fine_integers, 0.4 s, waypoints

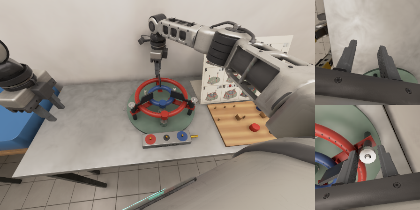R 606 -230 967, 0 0 -100, 83 -56 0, 35. L 435 193 1031, 0 0 -100, 91 -41 0, 38. Base. Head -22 52. Camera 110 -28 1341, 58 -23 -78, -37 -93 0
60567,-23025,96672,-27702,-14779,42,3542,43508,19283,103133,-26354,-17098,2,3787,0,0,0,-3829,8990

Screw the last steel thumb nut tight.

60599,-23032,96629,-27662,-14853,55,1752,43546,19310,103113,-26353,-17098,6,3787,-2,-3,1,-3799,8977
